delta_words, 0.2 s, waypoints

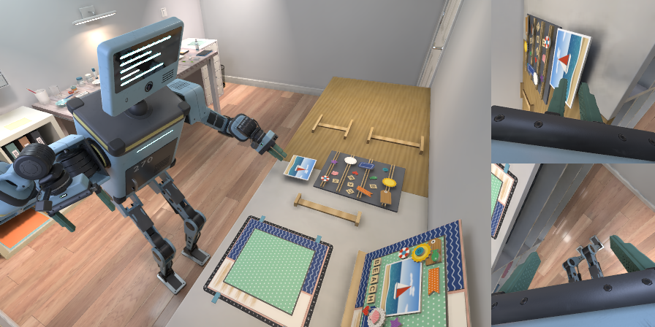R -478 573 501, 25 97 -3, -89 22 -39, 110. L 114 756 964, 73 58 -35, -53 81 25, 19. Base. Camera 819, -4 63 77, 100 7 0

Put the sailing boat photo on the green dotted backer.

R right 0 L right 7 down 16 near 2 tipnear 3 tipright 5 B500500500
